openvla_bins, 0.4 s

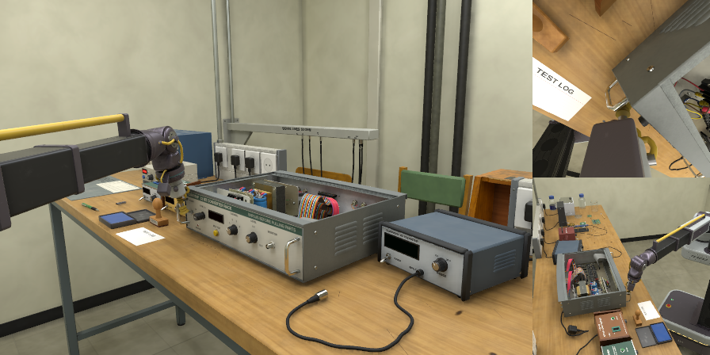R -205 92 1019, 23 91 34, 94 -30 17, 40. Camera 337, -3 -98 -19

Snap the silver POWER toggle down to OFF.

128 139 130 128 128 128 255
